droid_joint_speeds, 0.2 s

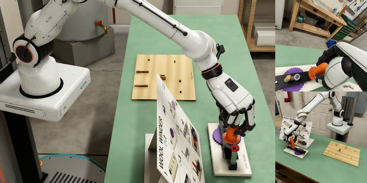R joints 3 35 82 -30 34 24, 811 -57 130, 0 0 -100, 94 -34 0, 25, tips 22 44 175, 34 90 178, 9 90 177, -14 61 79, -31 59 72. Torso joints 542. Base. Camera 880 -1083 981, -29 76 -58, 94 34 -2

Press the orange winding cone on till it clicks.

[0.00, 0.01, 0.00, -0.01, -0.01, 0.01, 0.93, 0.005, 0.001, 0.005, 0.000, 0.000, 0.000, 0.000, 0.000, 0.000, 0.000, 0.000, 0.000, 0.000, 0.000, 0.000, 0.000, 0.000, 0.000, 0.00]
